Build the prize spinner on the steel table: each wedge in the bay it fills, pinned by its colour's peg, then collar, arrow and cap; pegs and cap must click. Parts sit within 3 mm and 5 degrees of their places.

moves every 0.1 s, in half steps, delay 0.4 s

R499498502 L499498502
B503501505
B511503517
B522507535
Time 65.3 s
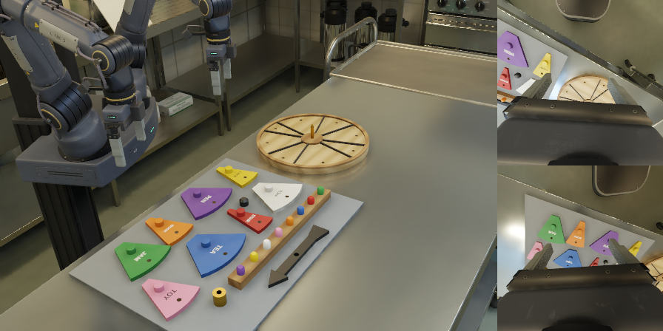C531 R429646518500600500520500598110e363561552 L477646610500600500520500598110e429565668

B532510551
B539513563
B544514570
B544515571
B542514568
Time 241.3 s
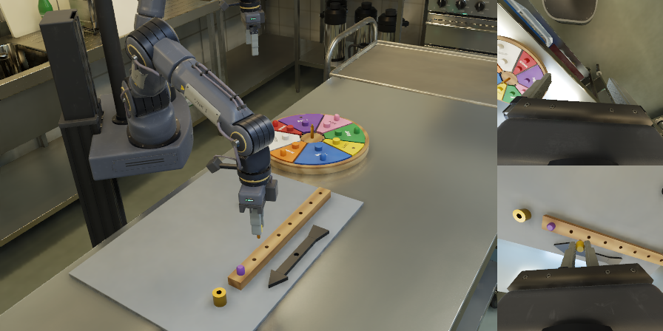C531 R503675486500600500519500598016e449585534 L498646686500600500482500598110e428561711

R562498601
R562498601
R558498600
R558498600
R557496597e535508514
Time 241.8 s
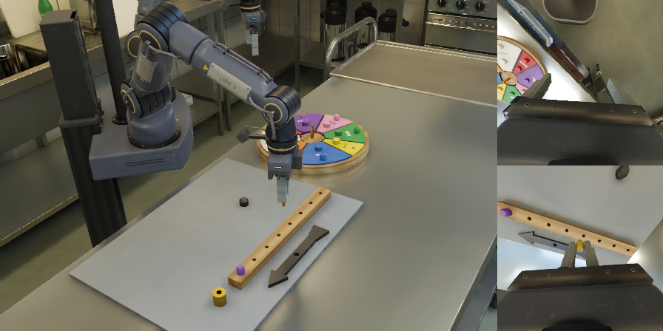C531 R519674511500600500519500598016e455581541 L498646686500600500482500598110e428561711

R559498602
R558498600
R558498600
R559498598
R560498601
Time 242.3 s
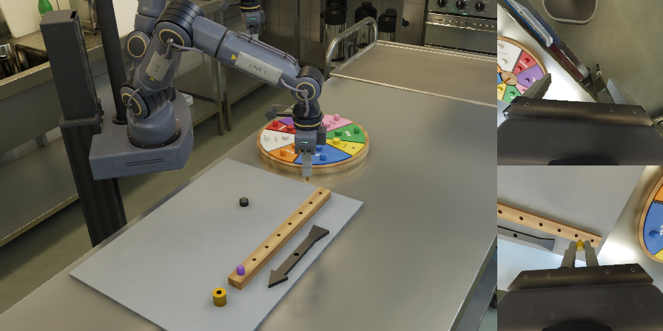C531 R534673536500600500519500598016e464582546 L498646686500600500482500598110e428561711

R559498598
R558498600
R557498597
R557500597
R557506597
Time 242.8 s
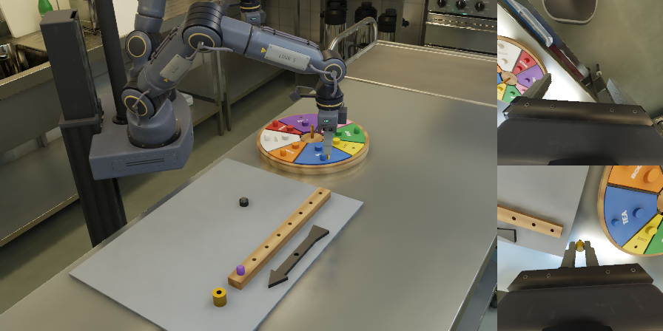C531 R550674562500600500519500598016e477586554 L498646686500600500482500598110e428561711

R554514589e555548551
R543522574
R533532557
R522542537
R509546519
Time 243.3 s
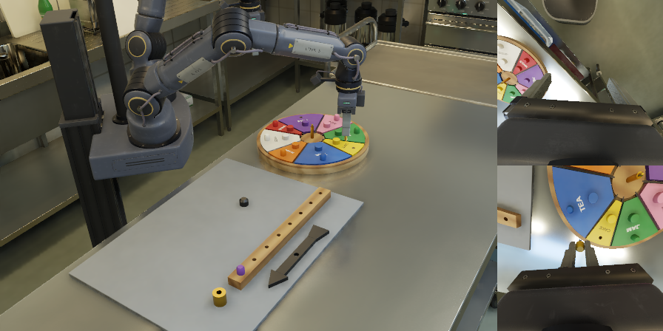C531 R565675586499600500519500598016e492596568 L498646686500600500482500598110e428561711

R501538507
R497522501
hold
R498500499
hold
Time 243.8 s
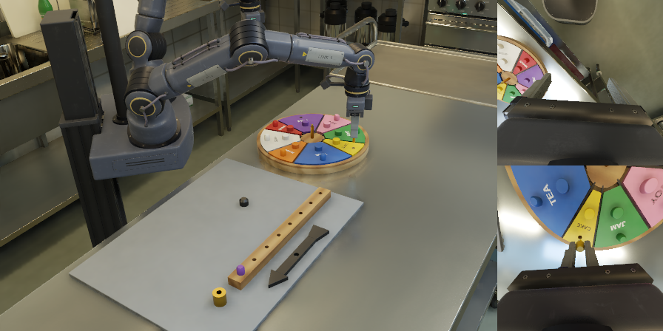C531 R570685595500600500519500598016e498604573 L498646686500600500482500598110e428561711

hold
R497498501
R497502501
R497508501
R497512501
R497510501
R498510499
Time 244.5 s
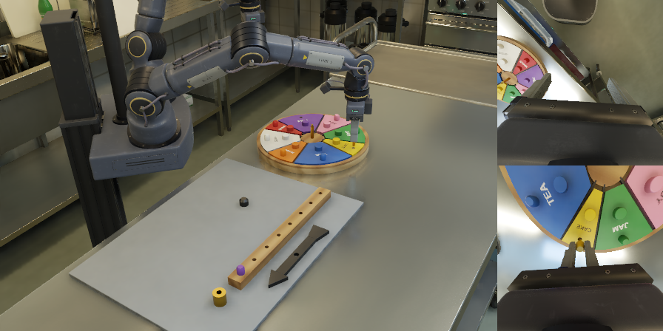C531 R570687595500600500519500598016e498604573 L498646686500600500482500598110e428561711

R498510499
R497510501
R497512501
R497516501
R497516501
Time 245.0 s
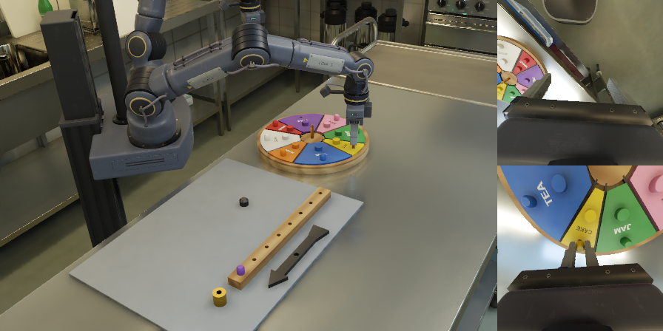C531 R570690595500600500519500598016e499605573 L498646686500600500482500598110e428561711

R497514501
R497518501
R497522501
R497522501
hold
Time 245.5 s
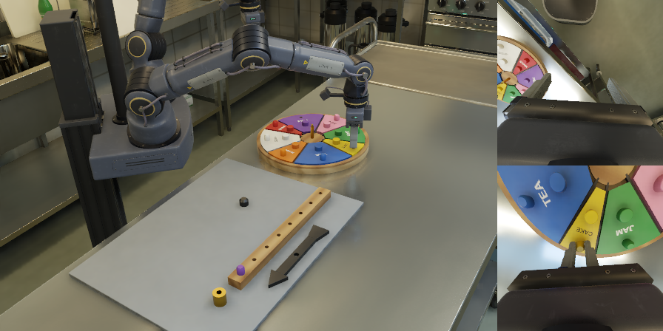C531 R570692595500600500519500598016e499606573 L498646686500600500482500598110e428561711

hold
R497506501
R497500501500500500515
R497498501
hold
hold
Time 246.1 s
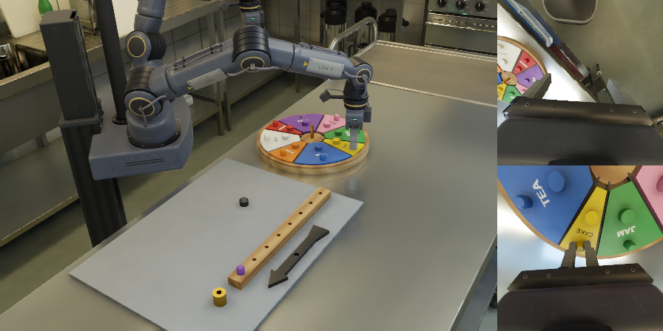C531 R570693595500600500519500598016e500607573 L498646686500600500482500598110e428561711

hold
hold
hold
hold
hold
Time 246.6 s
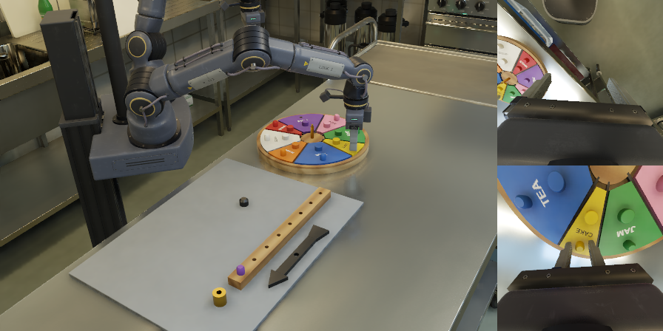C531 R570693595500600500519500598031e500607573 L498646686500600500482500598110e428561711

hold
R498500499
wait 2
R498498499
hold
R498494499500500500503
R497476501
R494456498
R485440483
R473438461
R457450432
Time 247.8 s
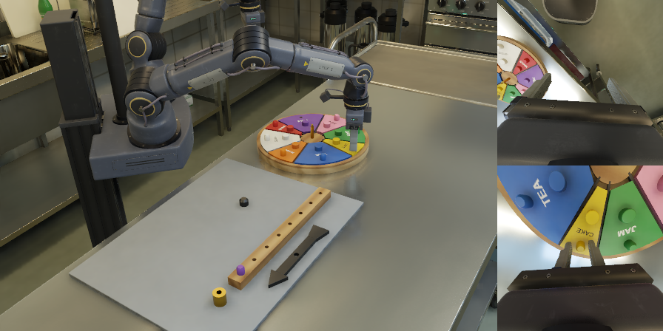C531 R570692594500600500519500598031e499606573 L498646686500600500482500598110e428561711

R444470414e450458438
R438486405
R436492402
R436498404
R436498402
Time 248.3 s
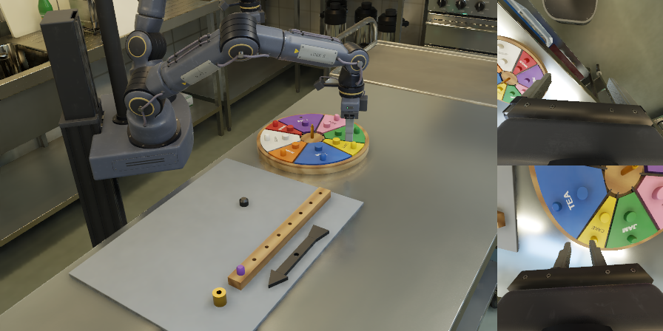C531 R563679582500600500519500598034e490595564 L498646686500600500482500598110e428561711

R436498402
R436498402
R436498402
R435498402
R436498402
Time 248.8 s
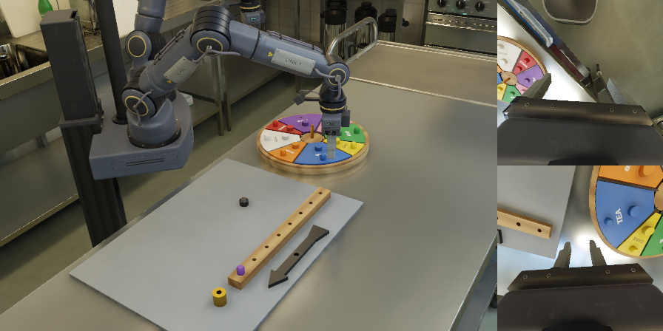C531 R547679557500600500519500598034e475587552 L498646686500600500482500598110e428561711

R435498402e454494470
R435498400
R435498400
R435498402
R436498404
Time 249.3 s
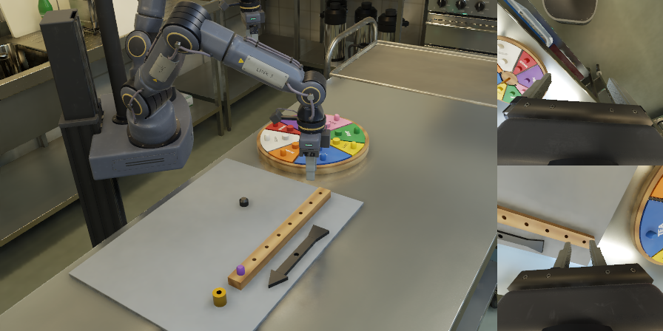C531 R531679532500600500519500598034e463583544 L498646686500600500482500598110e428561711

R436498404
R436498402
R436498402
R436498402
R438500405
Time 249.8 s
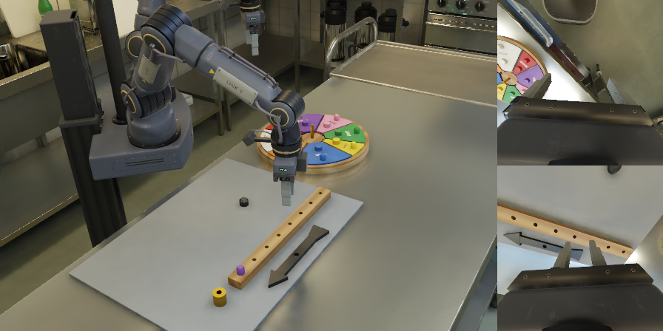C531 R515679506500600500519500598034e454583538 L498646686500600500482500598110e428561711

R437502407
R440508410e480536464
R445514419
R457524437
R472528458
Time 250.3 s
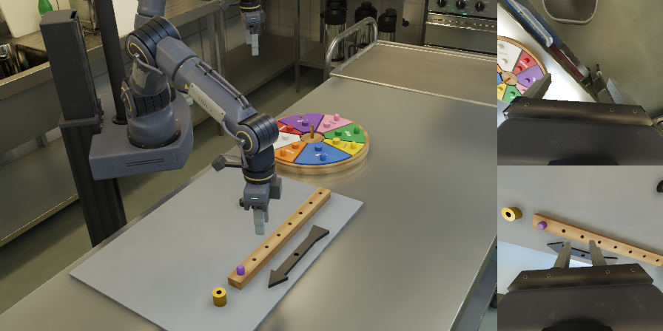C531 R500679481500600500519500598034e449588531 L498646686500600500482500598110e428561711

R485524479
R492516492
hold
hold
hold
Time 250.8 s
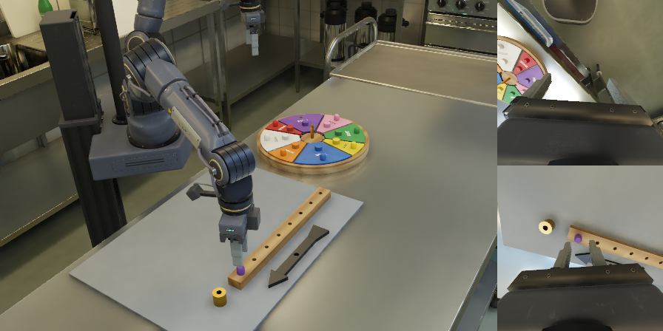C531 R490685466500600500519500598034e446597524 L498646686500600500482500598110e428561711

R499498502
hold
hold
R498498504
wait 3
R497510501
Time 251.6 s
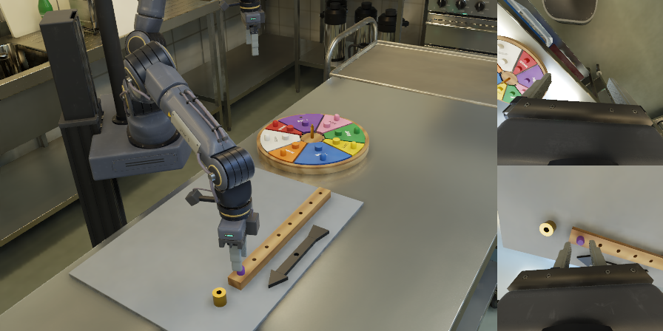C531 R490686466500600500519500598034e446597524 L498646686500600500482500598110e428561711

R497522501
R497532501
R497528501
R499518502
R499506502
hold
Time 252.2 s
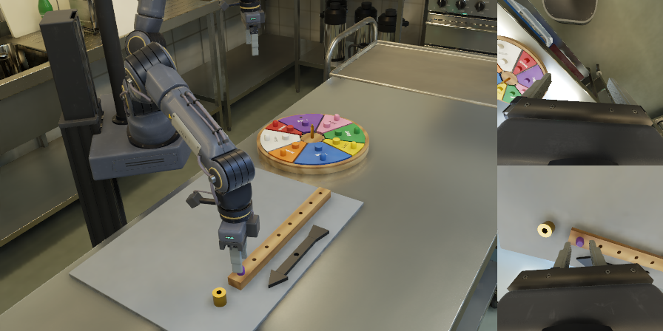C531 R490689466500600500519500598034e447599523 L498646686500600500482500598110e428561711

R497498501500500500465
hold
hold
hold
hold
hold
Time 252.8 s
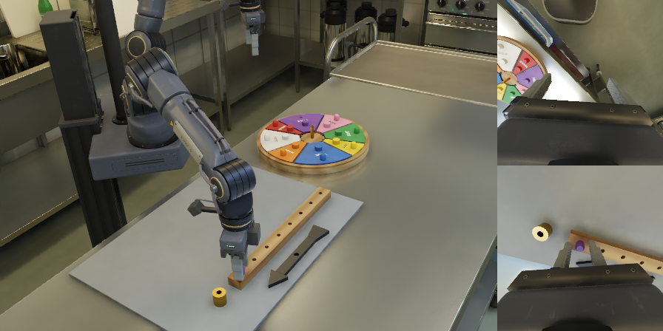C531 R490693466500600500519500598034e447600522 L498646686500600500482500598110e428561711

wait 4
R496496500
hold
hold
hold
R497478503
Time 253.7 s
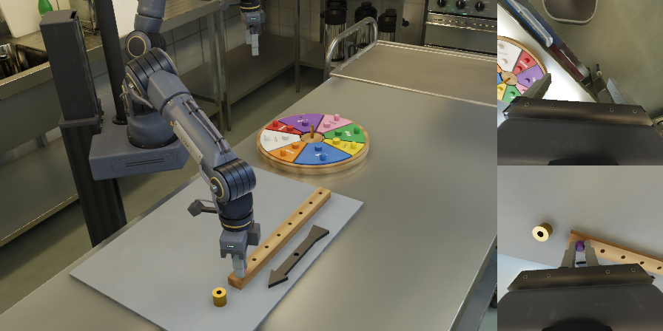C531 R490693466500600500519500598016e447600522 L498646686500600500482500598110e428561711

R498454504
R501428513
R505418530
R513426562
R522446589
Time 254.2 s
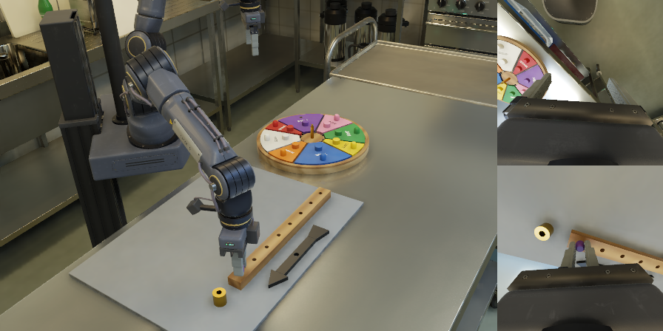C531 R490689466500600500519500598016e447598523 L498646686500600500482500598110e428561711

R525470608
R527486613
R524496614e492460540
R526498615
R526498615
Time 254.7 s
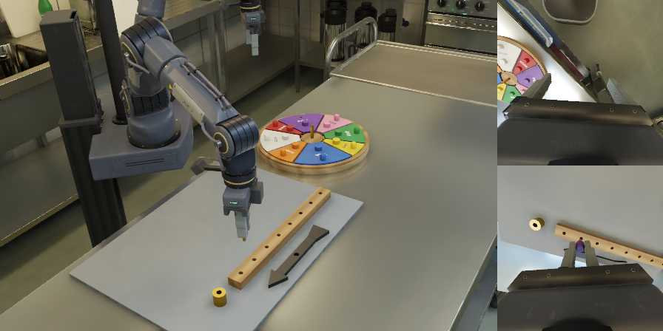C531 R494674483500600500519500598016e445583534 L498646686500600500482500598110e428561711

R527498613
R528498615
R526498615
R526496615
R526496615
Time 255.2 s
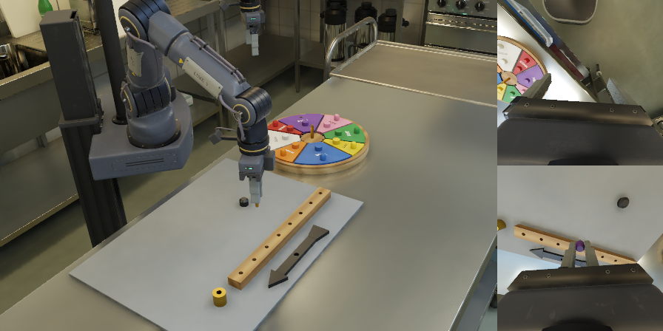C531 R501674511500600500520500598016e444574545 L498646686500600500482500598110e428561711

R527498613
R526500615
R526498615
R526498615e526506504
R526498615e533510503
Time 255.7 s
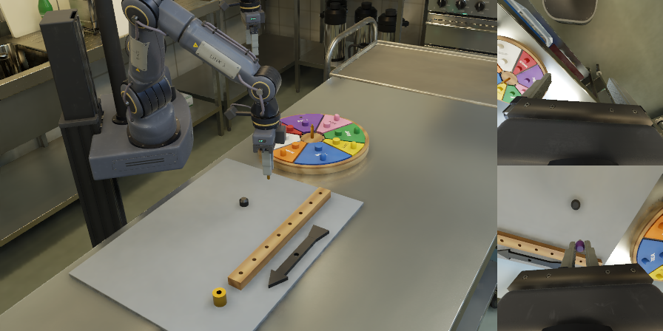C531 R509674540500600500519500598016e445570551 L498646686500600500482500598110e428561711

R527498613e541512506
R527498617e549514512
R527498613
R526498615
R525498612
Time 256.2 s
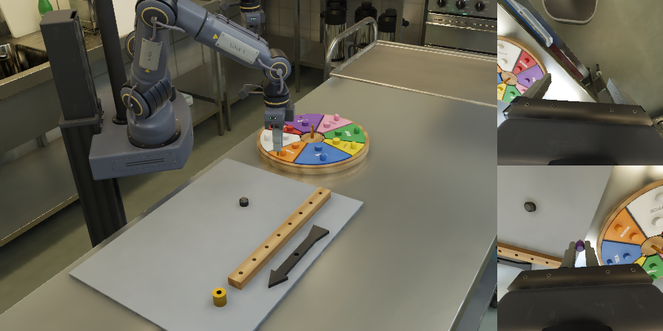C531 R516674570500600500519500598016e453571553 L498646686500600500482500598110e428561711

R526498615
R527500613
R527500613
R526498610e564528550
R526498615e561530556
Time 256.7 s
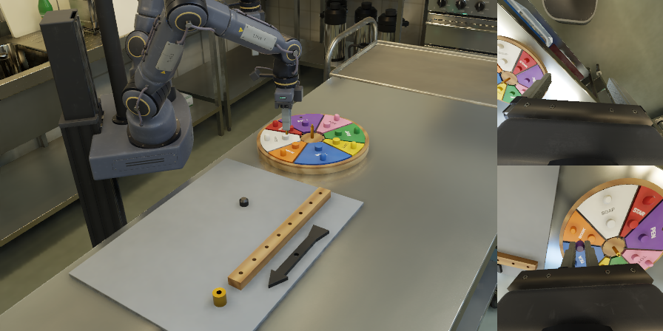C531 R523673598500600500520500598016e467575560 L498646686500600500482500598110e428561711

R525500612e558532563
R526506610
R525512603
R520522588
R515532569
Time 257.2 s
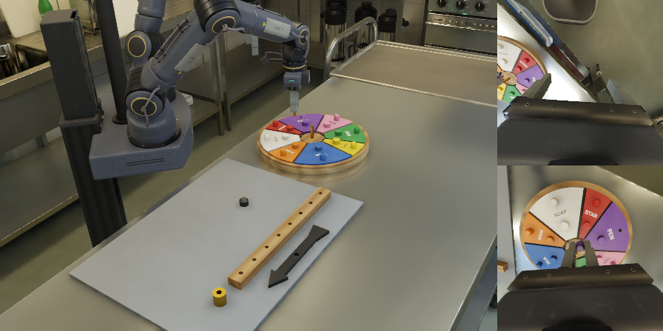C531 R530674628500600500520500598016e483583574 L498646686500600500482500598110e428561711

R509542541
R504548521
R501538507
R499524502
R498508499
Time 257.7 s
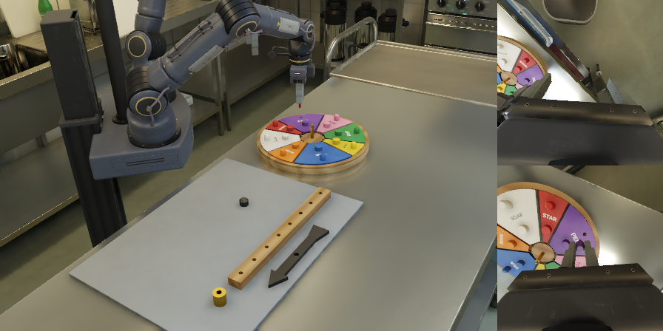C531 R535681648500600500519500598016e493591590 L498646686500600500482500598110e428561711

hold
hold
hold
hold
hold
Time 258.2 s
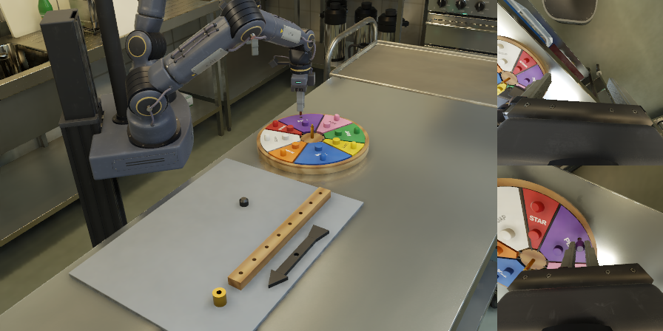C531 R536686649500600500519500598016e495593591 L498646686500600500482500598110e428561711

R499500497
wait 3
R498498499
hold
hold
R498500499
R498506499
R498510499
R498512499
R498510499
R498510499e507512499
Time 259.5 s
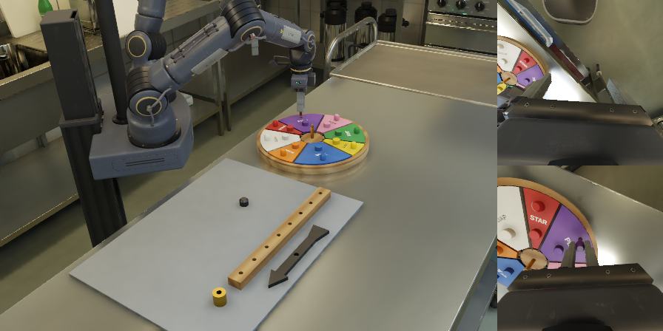C531 R536687649500600500519500598016e495594591 L498646686500600500482500598110e428561711

R498510499
R498512499
R498514499
R498516499
R498514499
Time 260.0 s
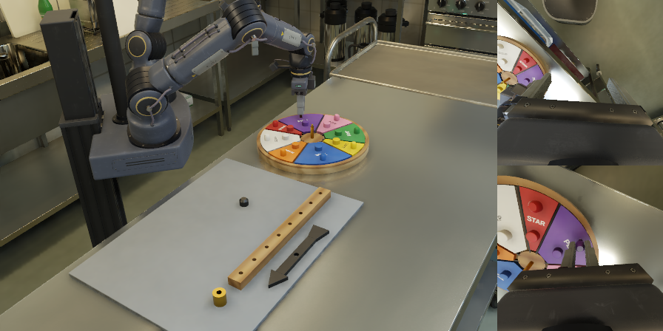C531 R536690649500600500520500598016e496595591 L498646686500600500482500598110e428561711

R498514499
R498518499
R498522499
R498520499
hold
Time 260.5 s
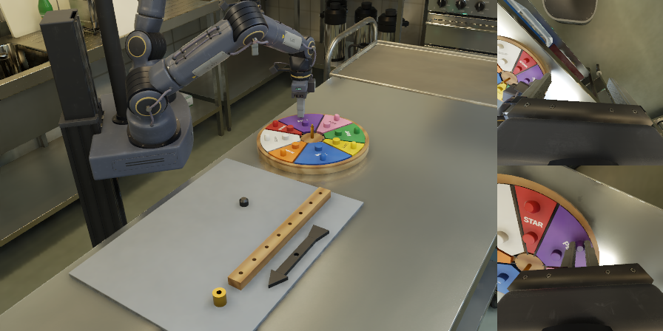C531 R536692649500600500520500598016e497596591 L498646686500600500482500598110e428561711

hold
R498506499
R498500499500500500515
R498498499
hold
hold
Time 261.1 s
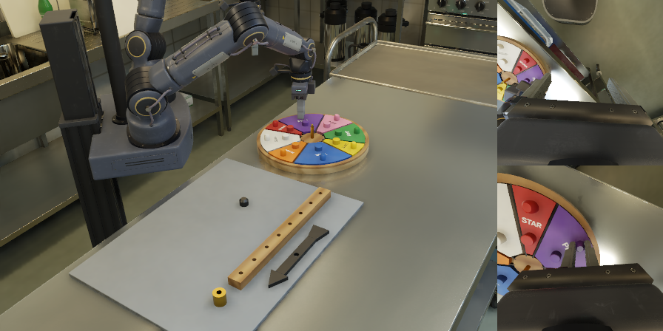C531 R536693649500600500520500598016e497597592 L498646686500600500482500598110e428561711

hold
hold
R498478499500500500514
R495456496
R491440479
R484436455
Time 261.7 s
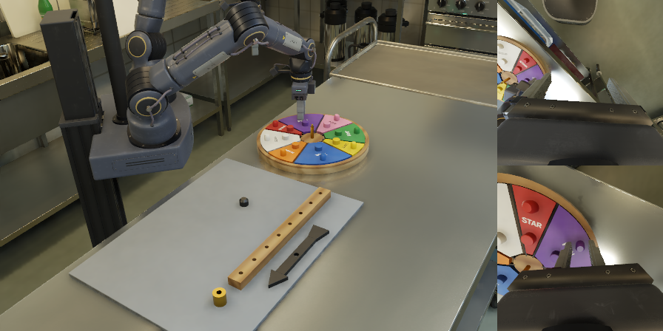C531 R536693649500600500520500598031e497597592 L498646686500600500482500598110e428561711

R477450424e464460435
R471468402e458464422
R468486389
R466494389
R466498389
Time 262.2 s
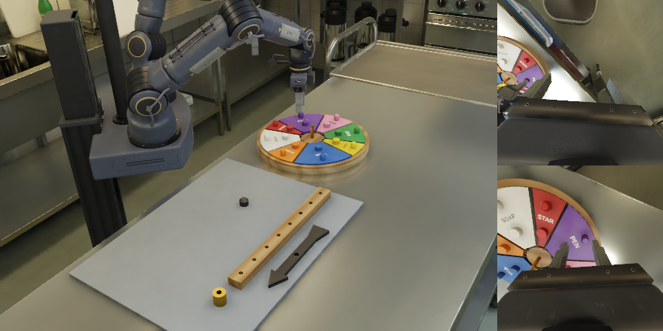C531 R534681643500600500520500598045e490588583 L498646686500600500482500598110e428561711

R466498389
R465498390
R465500390
R466500389e439482453
R468498389e441484460
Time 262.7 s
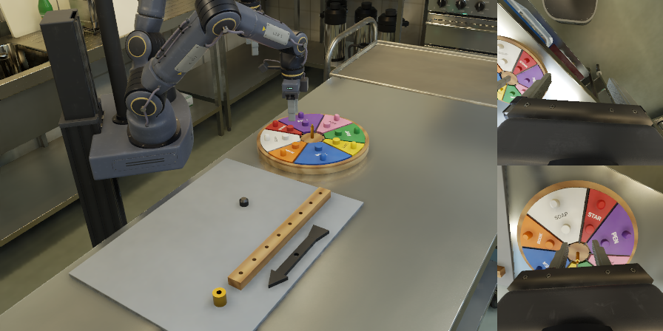C531 R526679615500600500520500598045e476579565 L498646686500600500482500598110e428561711

R466498389e439484469
R466498389e443484476
R466500389
R466498389
R466498389
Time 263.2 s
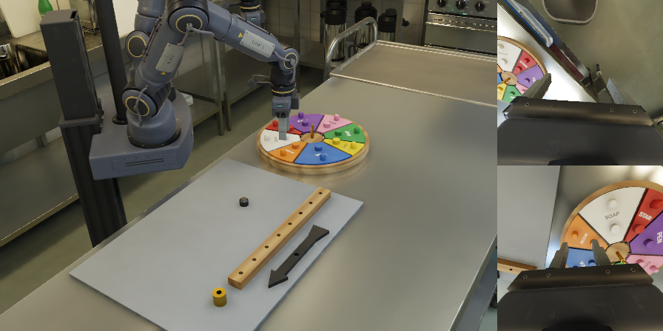C531 R518679586500600500519500598045e460574555 L498646686500600500482500598110e428561711

R465498390
R466498389
R466498389
R466498389
R467500391
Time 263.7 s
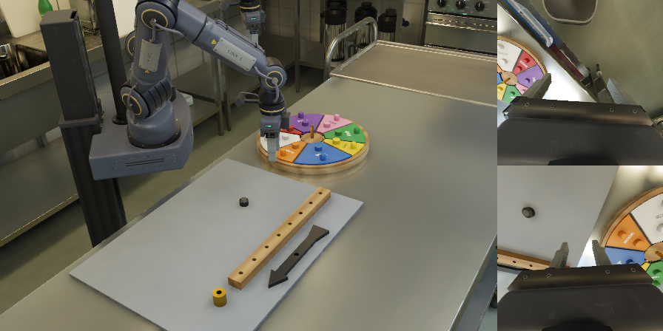C531 R510679557500600500520500598045e448571551 L498646686500600500482500598110e428561711

R465500390
R467498391e489516474
R465498390e490518468
R464498388
R467498391
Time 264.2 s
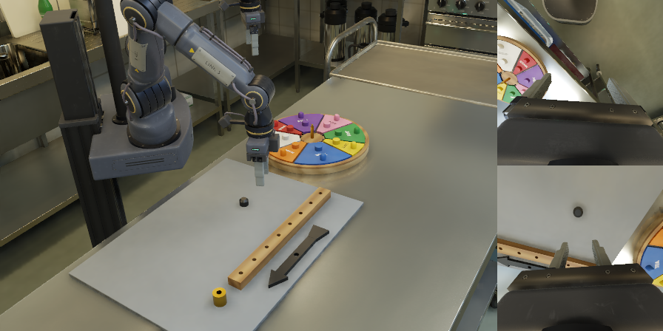C531 R502679529500600501520499598045e443572548 L498646686500600500482500598110e428561711

R467498391
R466498389
R465498390
R464498388
R465500390
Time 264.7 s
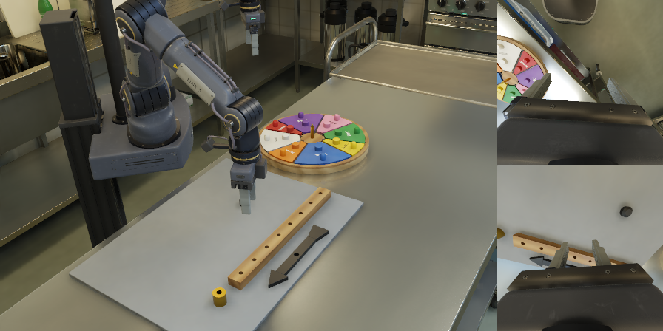C531 R494679500500600501519499598045e442578539 L498646686500600500482500598110e428561711

R466504393
R467508396
R473514409
R477522425
R482534449
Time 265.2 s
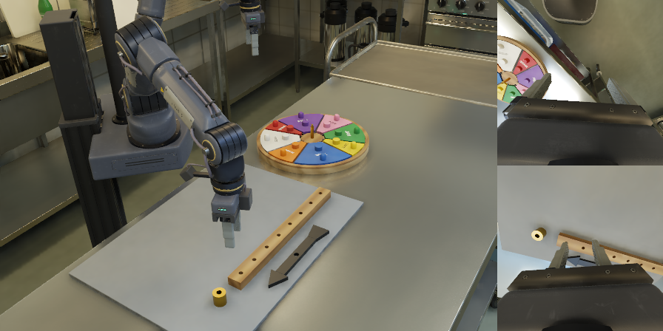C531 R485679471500600501519499598045e442590527 L498646686500600500482500598110e428561711

R489540469
R495532487
R497520497
hold
hold
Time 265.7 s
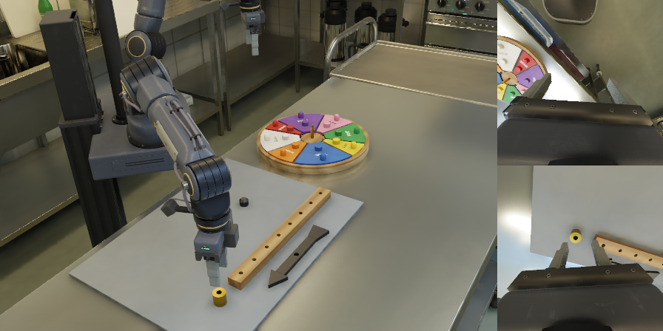C531 R480685452500600501519499598045e444607518 L498646686500600500482500598110e428561711

hold
hold
hold
R498498504
hold
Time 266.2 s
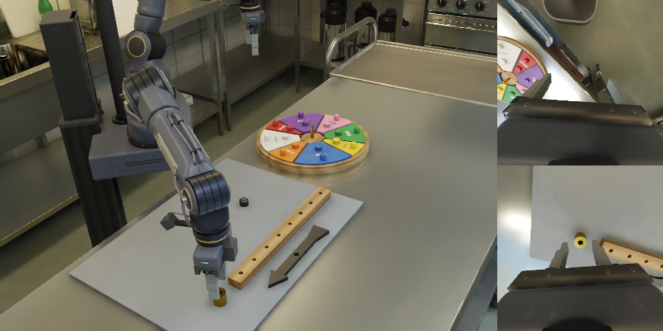C531 R480689450500600500520500598045e445608517 L498646686500600500482500598110e428561711

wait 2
R497510501e495510496
R497522501e494516493
R497526503
R499520502
R497518501
R497518501
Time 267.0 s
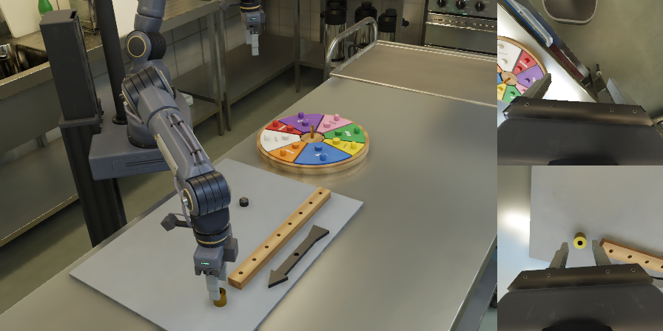C531 R479692451500600500520500598045e444610517 L498646686500600500482500598110e428561711

R497512503
hold
hold
R497496501498500499460
R499496502500500500460
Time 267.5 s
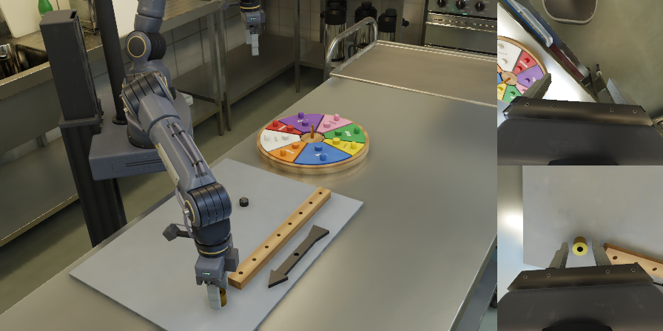C531 R480697451500600500520500598045e444612516 L498646686500600500482500598110e428561711

R497496501500500500460
R499498502500500500460
hold
hold
hold
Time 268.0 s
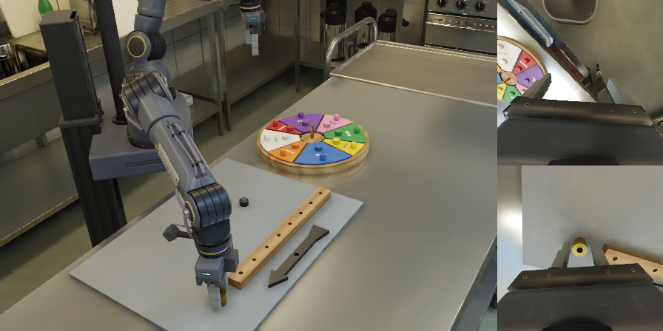C531 R480696451500600500520500598026e444612516 L498646686500600500482500598110e428561711

hold
R497478501
R498454504
R501424507
R506414522
R516420550
R528442579
